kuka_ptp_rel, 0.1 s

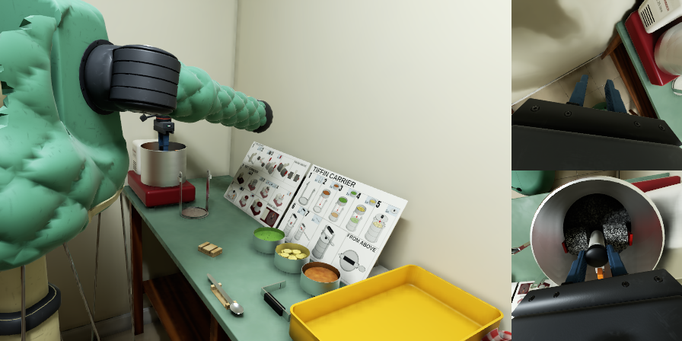R joints 77 15 -84 87 -102 91 -71, 797 114 1076, -1 0 -100, 61 79 -1, 36. L joints 62 84 -71 136 -119 74 61, 589 421 1134, 40 3 -91, 9 -100 0, 32. Torso joints 850. Base. Camera -617 -657 1442, 93 23 -27, 26 -96 7

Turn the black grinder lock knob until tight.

R: PTP_REL {A1 -0.45, A2 -0.07, A3 0.59, A4 0.01, A5 -0.67, A6 0.50, A7 11.51}
R: GRIP(26.5)
